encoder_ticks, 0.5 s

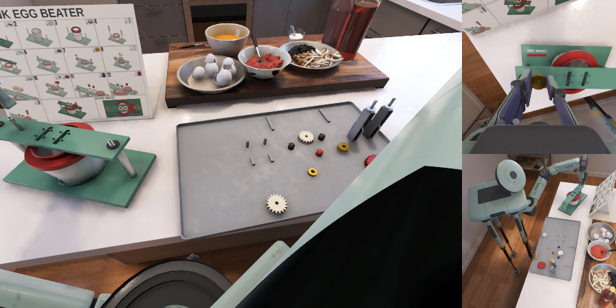R joints -48 119 78 68 65 111 -156, 768 86 188, -1 0 -100, -78 -63 1, 27. Torso joints 613. Base. Head -40 50. Camera 215 -49 423, 49 -41 -77, -64 -76 0
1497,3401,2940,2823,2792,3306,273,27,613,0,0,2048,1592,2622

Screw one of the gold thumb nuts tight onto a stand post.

1538,3395,2991,2723,2825,3298,243,0,613,0,0,2048,1592,2622
